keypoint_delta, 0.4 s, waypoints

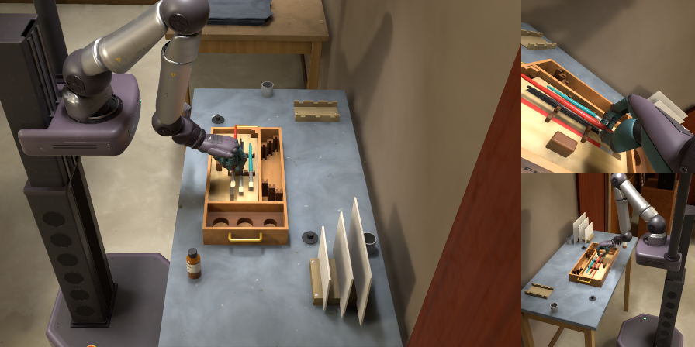R -56 1012 1146, 28 96 1, 96 -28 1, 6, tips 15 37 124, 24 58 125, 7 57 125, -10 42 56, -22 42 51. Base. Camera 1108, 1 67 74, 100 -2 0

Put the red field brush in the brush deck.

R496512496506498500494502500t501512496i499494497m500495498r500499501l500500500 B500501500
